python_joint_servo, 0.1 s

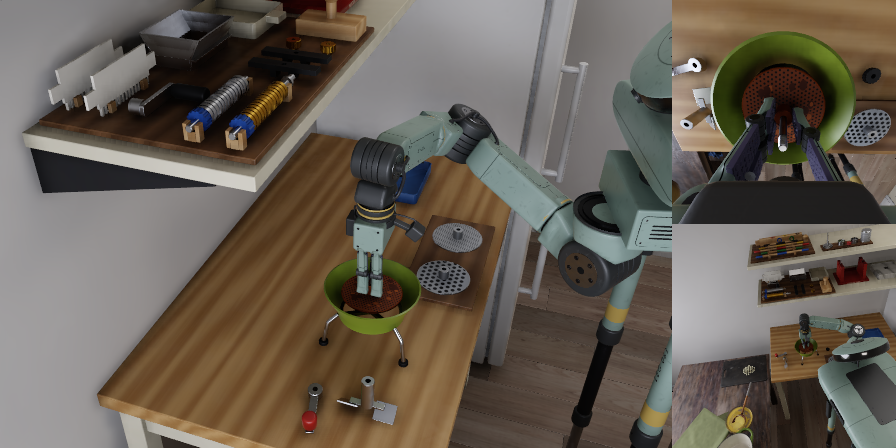R joints 48 109 -67 108 -65 104 -99, 640 74 139, 0 0 -100, -25 -97 0, 20. Torso joints 556. Base. Camera 638 1049 945, 6 -82 -57, -100 -7 0
arm.servo_j([0.846, 1.895, -1.177, 1.890, -1.129, 1.818, -1.723])
arm.gripper.move(0.020)
torso.move(0.556)
base.move(0.000, 0.000, 0.000)

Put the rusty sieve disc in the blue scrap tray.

arm.servo_j([0.829, 1.943, -1.129, 1.819, -1.082, 1.872, -1.738])
arm.gripper.move(0.001)
